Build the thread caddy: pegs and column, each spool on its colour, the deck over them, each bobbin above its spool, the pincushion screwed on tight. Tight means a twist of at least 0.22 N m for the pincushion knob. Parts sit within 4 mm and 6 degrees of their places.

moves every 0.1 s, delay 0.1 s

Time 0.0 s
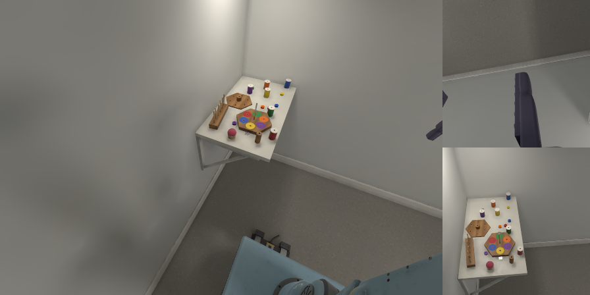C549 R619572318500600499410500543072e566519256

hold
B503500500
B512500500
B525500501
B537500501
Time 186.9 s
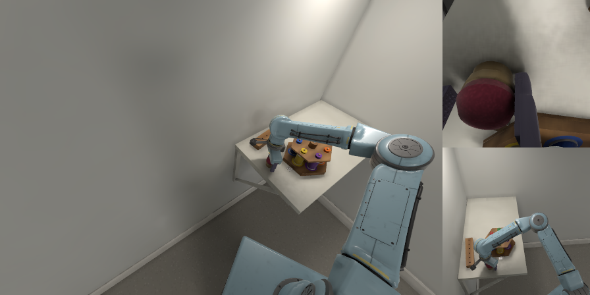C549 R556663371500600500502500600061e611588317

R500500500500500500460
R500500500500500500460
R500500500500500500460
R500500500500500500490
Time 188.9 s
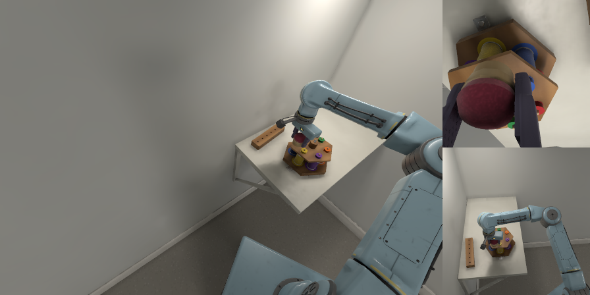C549 R577628374499600500451500587046e618577305

R540489506500472499500
R530495505500478500500
R518505503501486500500
R510514501501493500500
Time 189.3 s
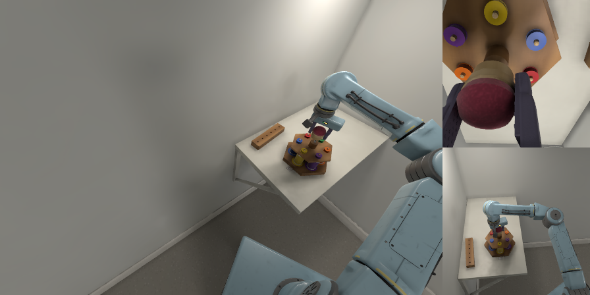C549 R592624377499600500422500562046e624583303

R504512501500497499500
R500506500
hold
hold
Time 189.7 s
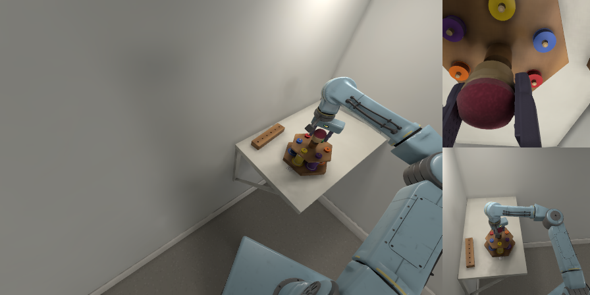C549 R594628377500600500419500559046e626587303

hold
hold
R500502501
R500504502
R500505502
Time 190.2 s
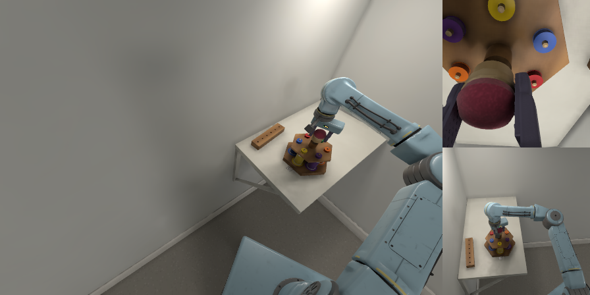C549 R594629377500600500419500559046e626587303

R500505501
hold
hold
hold
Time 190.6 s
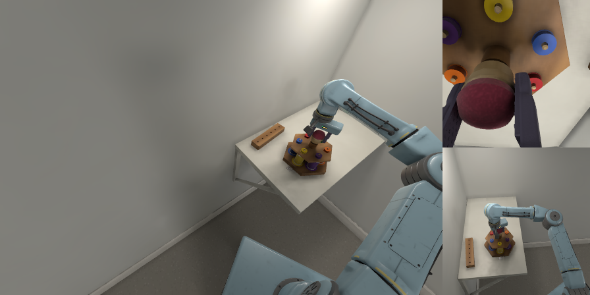C549 R594631377500600500419500559046e626588303

R500503500
R500505500
hold
R500501500
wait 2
R501501502500508501500e500501501
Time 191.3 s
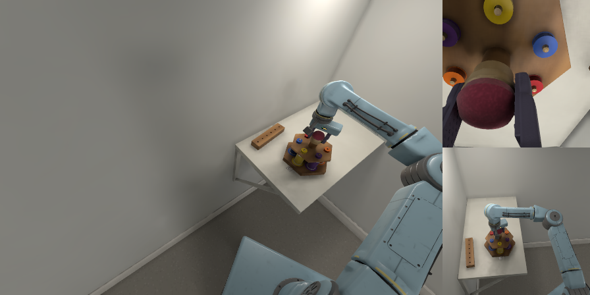C549 R594632377500600500419500559046e626589303

R502501503500518501500
R504501504500529500500
R506501505500538500500e495486498
R509501505500548500500e494483497
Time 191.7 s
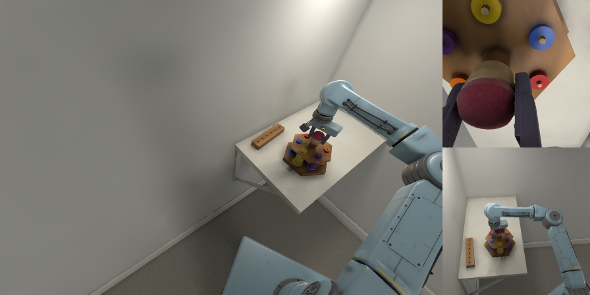C549 R595632378500600500436500577046e625586303

R510501503500554500500e493479495
R511501501500557500500e492477494
R511501499500556500500
R511501497501556500500
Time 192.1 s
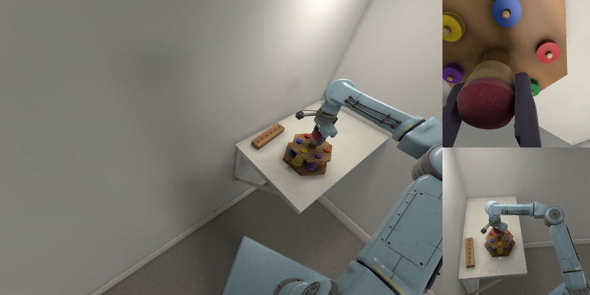C549 R599632380500600500509500600046e622578302

R510501495501556500500e491476491
R508501492500557500500e490477491
R507501491500557500500e488475491
R504501490500557500500e485474492
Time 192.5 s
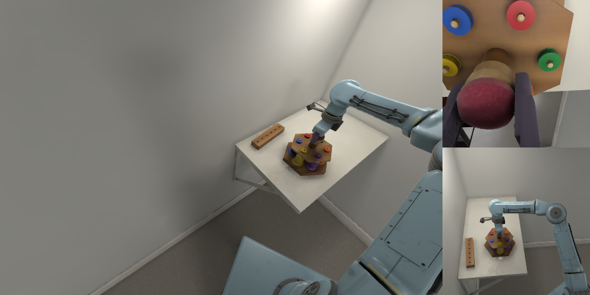C549 R603632377500600500587500550046e616564297

R502501489500557500500e483475493
R499501489499557500500e481476494
R497500489499556500500e480478496
R495500491500553501500e485484496
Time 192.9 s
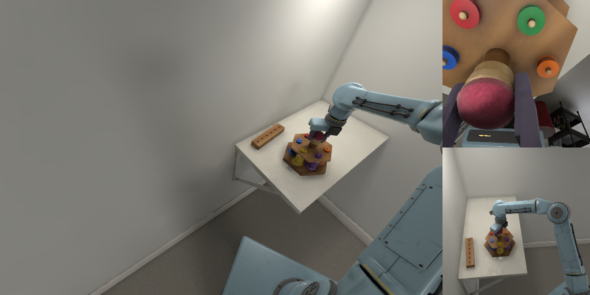C549 R604632373500600500597500476046e610556295

R493500492500551501500e492490496
R492500494500549501500e496494497
R491500496500547501500e497496497
R491500497500547501500e497497498
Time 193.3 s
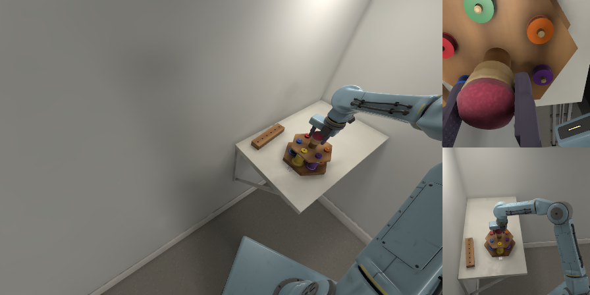C549 R601632369501600500552499415046e606550293

R490500499500548501500e497498500
R490501501501547501500e497498501
R490501502501545501500e498499502
R491501503501541500500e498500502
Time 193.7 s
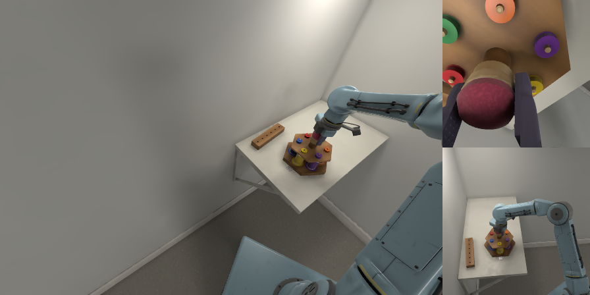C549 R597632368500600499484499401046e604549293

R493500504500533500500e499502503
R495500503500524500500e499501502
R497500502501513500500
hold
